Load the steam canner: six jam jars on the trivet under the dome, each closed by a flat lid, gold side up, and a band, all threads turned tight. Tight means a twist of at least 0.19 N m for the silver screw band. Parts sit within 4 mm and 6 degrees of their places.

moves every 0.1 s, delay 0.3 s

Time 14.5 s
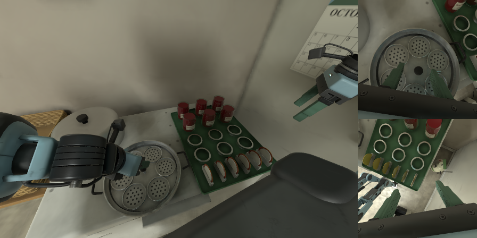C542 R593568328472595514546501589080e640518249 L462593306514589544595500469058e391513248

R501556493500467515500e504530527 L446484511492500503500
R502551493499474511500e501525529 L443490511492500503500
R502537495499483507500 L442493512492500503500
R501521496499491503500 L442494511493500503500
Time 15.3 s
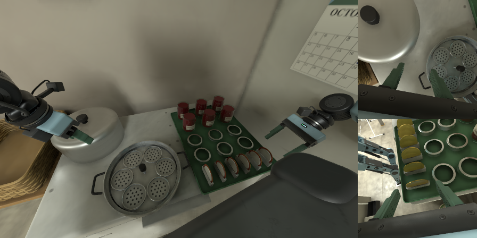C542 R593606323439577481471500596080e643537263 L416578314508596525595500469058e378516232

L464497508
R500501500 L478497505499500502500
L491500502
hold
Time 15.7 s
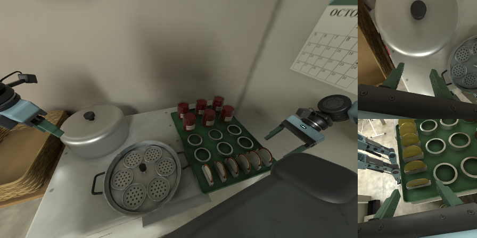C542 R594606323439577481470500595080e643537263 L393576319506598517595499469058e378519234

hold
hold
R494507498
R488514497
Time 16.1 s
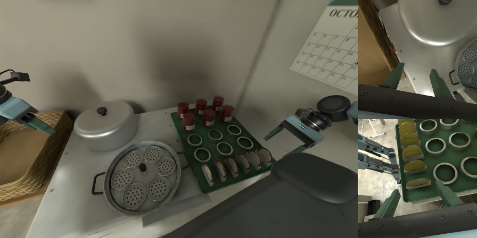C542 R594606323439577481470500595080e643537263 L389575320505599516595500469058e378519235

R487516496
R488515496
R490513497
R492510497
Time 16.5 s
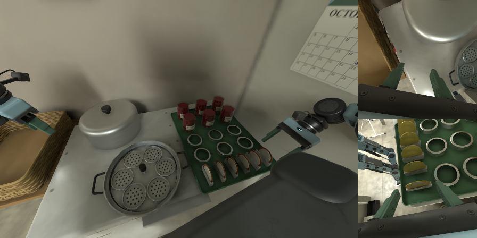C542 R590610322439577481470500595080e643538265 L389575320505598517595500469058e378519235

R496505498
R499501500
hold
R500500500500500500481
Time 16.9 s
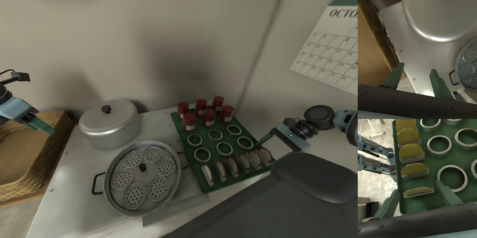C542 R586615321439577481470500595080e643538266 L389575320505598517595500469058e378519235

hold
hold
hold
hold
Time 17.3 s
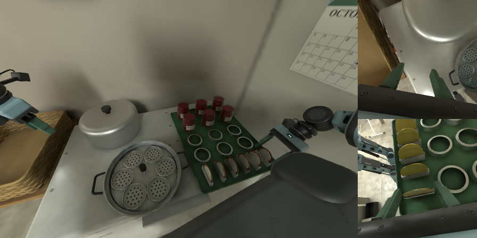C542 R586615321439577481470500595065e642538266 L389575320505598517595500469058e378519235

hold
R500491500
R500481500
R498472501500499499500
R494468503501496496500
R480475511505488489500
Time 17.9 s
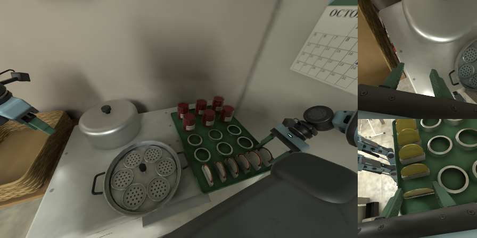C542 R586612321439577481470500595065e643538265 L389575320505598517595500469058e378519235

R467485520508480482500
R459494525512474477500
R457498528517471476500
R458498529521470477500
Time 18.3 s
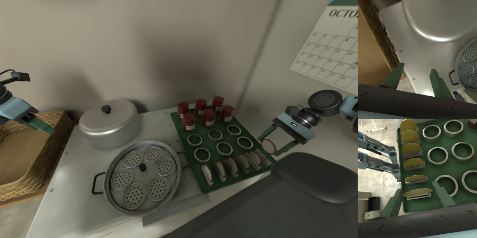C542 R580601324451584478458499591065e641539273 L389575320505598517595500469058e378519235

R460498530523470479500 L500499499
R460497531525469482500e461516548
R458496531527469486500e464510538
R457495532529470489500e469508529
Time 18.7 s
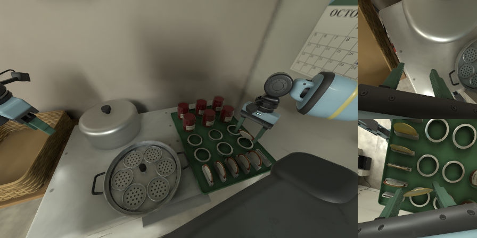C542 R562600336492599491423499563065e627551299 L389575320505599516595500469058e378519234

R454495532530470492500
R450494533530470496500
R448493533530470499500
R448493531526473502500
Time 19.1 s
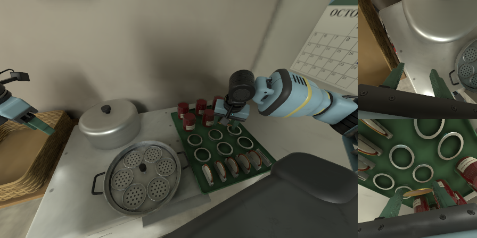C542 R543597350507594533402500521065e612555314 L389575320505599517595500469058e378519234

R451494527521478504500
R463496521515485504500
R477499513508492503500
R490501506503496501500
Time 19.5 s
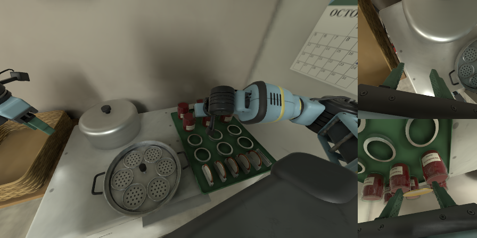C542 R520594364486573567402500479065e603559319 L389575320505598517595500469058e378519234

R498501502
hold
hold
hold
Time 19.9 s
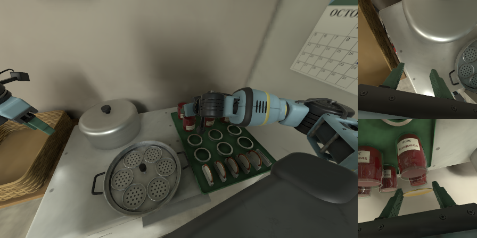C542 R511593369475564573405500468065e601561320 L389575320505598517595500469058e378519234

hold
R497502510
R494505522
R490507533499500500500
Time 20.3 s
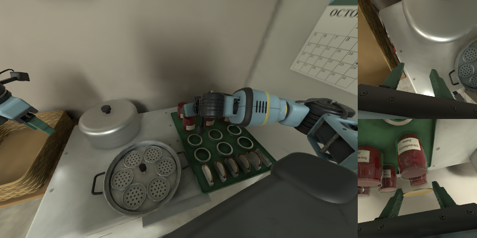C542 R511593369475564572405500468065e601561320 L389575320505598517595500469058e378519234

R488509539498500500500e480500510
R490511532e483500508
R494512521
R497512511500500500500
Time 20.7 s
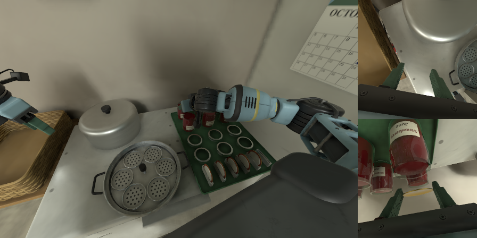C542 R507596382476566571405500468065e595561323 L389575319505598517595500469058e378519234

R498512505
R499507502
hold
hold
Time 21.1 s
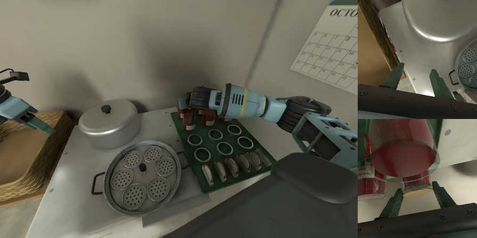C542 R505602388476566571405500468065e591563324 L389575319505598517595500469058e378519234

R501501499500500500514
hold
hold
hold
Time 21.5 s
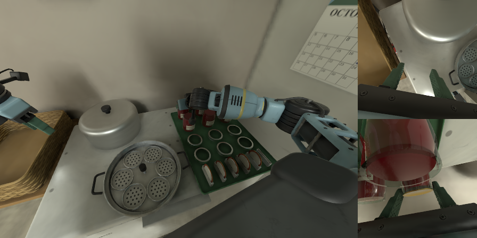C542 R505602388476566571405500468071e591563324 L389575319505598517595500469058e378519234

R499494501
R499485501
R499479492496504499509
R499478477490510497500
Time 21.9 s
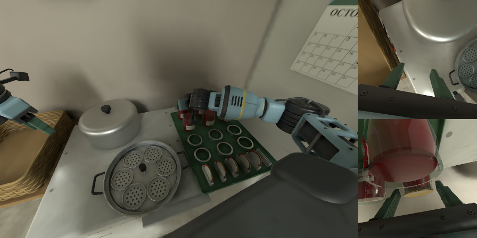C542 R505601388476566571405500468079e591563324 L389575319505598517595500469058e378519234

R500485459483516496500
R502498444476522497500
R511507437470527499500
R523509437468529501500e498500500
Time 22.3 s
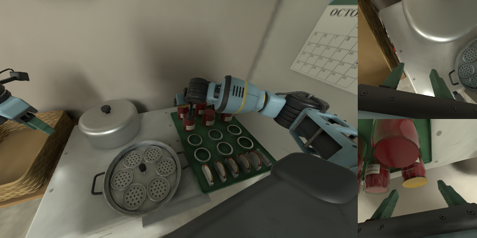C542 R505593379488576563402499481088e587559326 L389575319505598517595500469058e378519234

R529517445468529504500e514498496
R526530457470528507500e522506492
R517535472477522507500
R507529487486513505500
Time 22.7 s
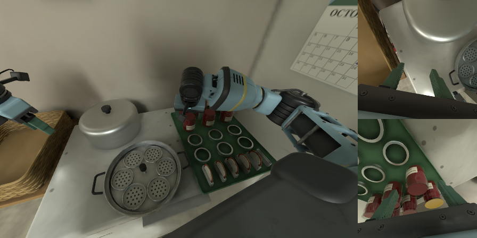C542 R513597353504597525403498523088e586558327 L389575320505598517595500469058e378519234

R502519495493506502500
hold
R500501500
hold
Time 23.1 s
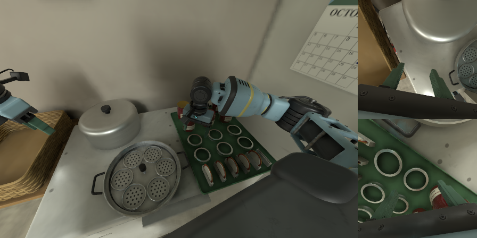C542 R518610345500600500411500545088e591564323 L389575319505598517595500469058e378519234

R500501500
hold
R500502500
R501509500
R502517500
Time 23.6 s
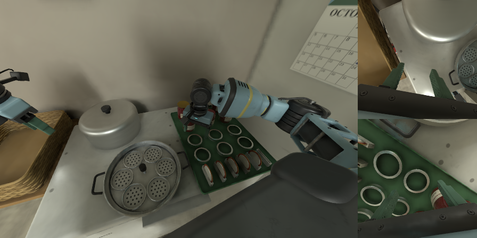C542 R518610345500600500411500545088e591564323 L389575319505598517595500469058e378519234

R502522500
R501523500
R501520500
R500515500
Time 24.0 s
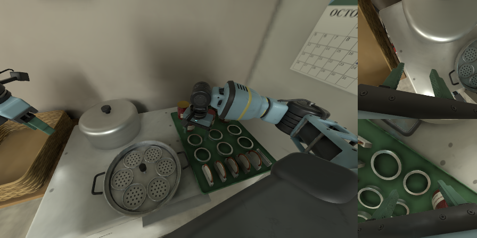C542 R518615345500600500411500545088e592566323 L389575319505598517595500469058e378519234

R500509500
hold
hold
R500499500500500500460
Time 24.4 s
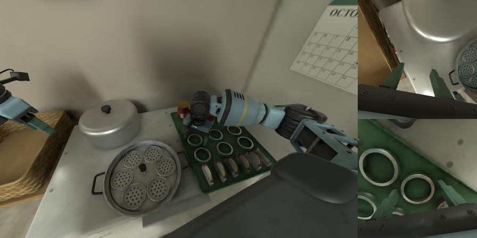C542 R519623345500600500411500545088e592569322 L389575319505598517595500469058e378519234

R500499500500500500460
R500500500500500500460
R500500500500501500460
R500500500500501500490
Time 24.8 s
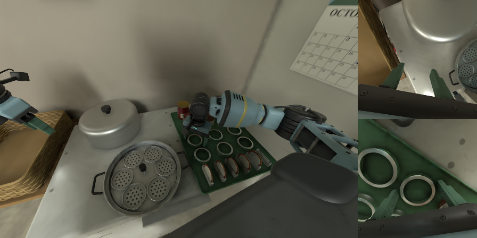C542 R519623345500600500411500545075e592569322 L389575319505598517595500469058e378519234

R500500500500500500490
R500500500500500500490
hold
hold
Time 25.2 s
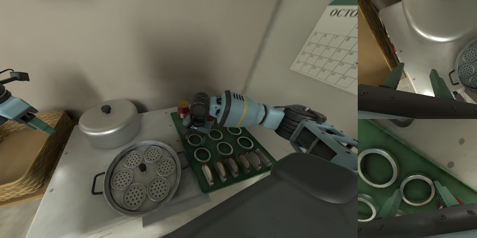C542 R519623345500600500411500546071e592569322 L389575319505598517595500469058e378519234

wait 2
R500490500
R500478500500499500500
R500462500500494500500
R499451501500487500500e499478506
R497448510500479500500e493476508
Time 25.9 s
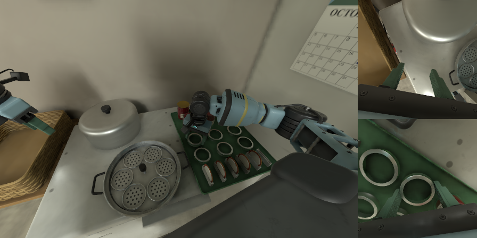C542 R519618345500600500411500545071e592568322 L389575319505598517595500469058e378519234

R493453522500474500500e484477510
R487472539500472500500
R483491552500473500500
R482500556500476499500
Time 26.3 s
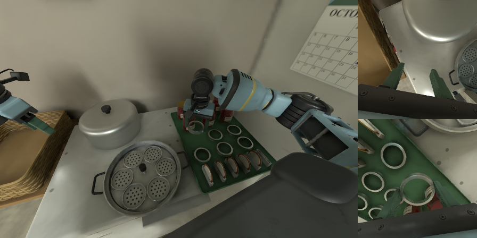C542 R517597350500600500402500518071e589558326 L389575320505598517595500469058e378519235

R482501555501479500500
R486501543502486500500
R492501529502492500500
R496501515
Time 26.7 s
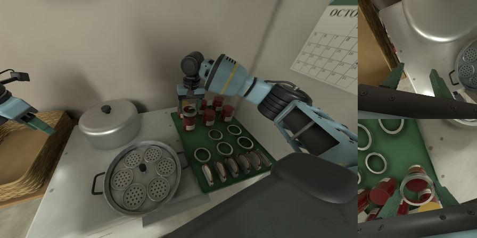C542 R509595373500600499402500481071e571554330 L389575320505599517595500469058e378519234

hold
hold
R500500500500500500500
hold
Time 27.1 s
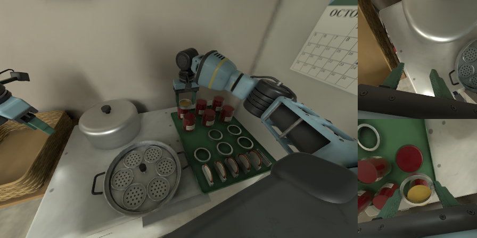C542 R507595381500600500404500474071e564552331 L389575320505598517595500469058e378519234

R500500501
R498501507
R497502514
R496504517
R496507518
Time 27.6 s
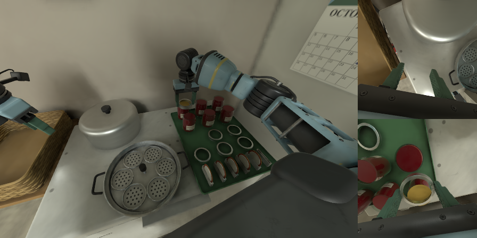C542 R507595381500600500404500473071e563552331 L389575320505598517595500469058e378519234

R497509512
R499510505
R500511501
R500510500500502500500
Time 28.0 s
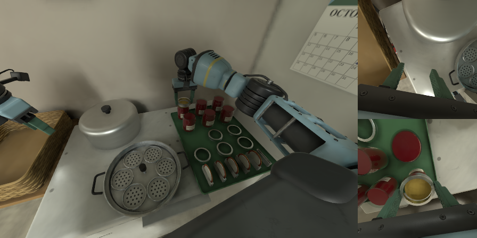C542 R505597389500600500404500474071e555551331 L389575320505598517595500469058e378519234

R500508500500520500500
R499505499500541500500e501501500
R499505499500552500500
R500505499499554501500
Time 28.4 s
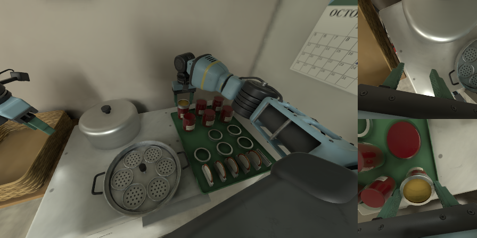C542 R505601389500600500402500478071e554553330 L389575320505598517595500469058e378519234

R500505499499554501500
R499505499499554500500
R499505499499554500500
R499505499500554501500e501503501
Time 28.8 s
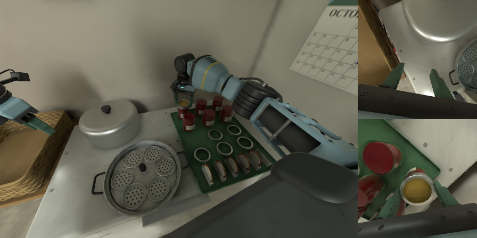C542 R505601389500600500415500552071e555554331 L389575320505598517595500469058e378519235

R499505499500554501500e502502501
R499505499499554501500
R499505499499555501500
R499505499499555501500
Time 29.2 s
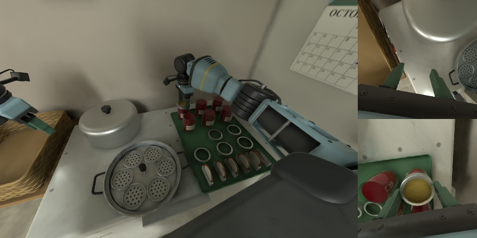C542 R505601389500600501479499598071e554555331 L389575320505598517595500469058e378519235

R499505499499554501500
R499505499499554501500
R499505499499554501500e500503500
R499505499499554501500
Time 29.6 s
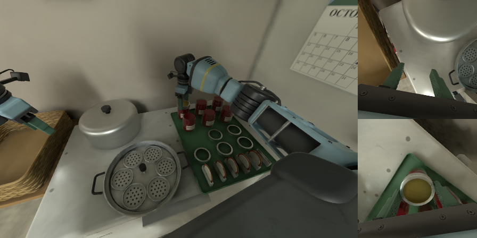C542 R505602389500600501558499582071e554556330 L389575320505598517595500469058e378519235

R499505499499554501500
R498505499499554501500
R498505499499554502500
R498505499500554502500
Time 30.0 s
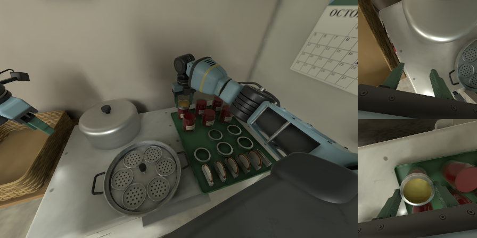C542 R505602389501600501599499514071e553557330 L389575320505598517595500469058e378519235

R499505500500554501500e501505499
R499505500500554502500e502504500
R499505500500554502500
R499505500500554501500
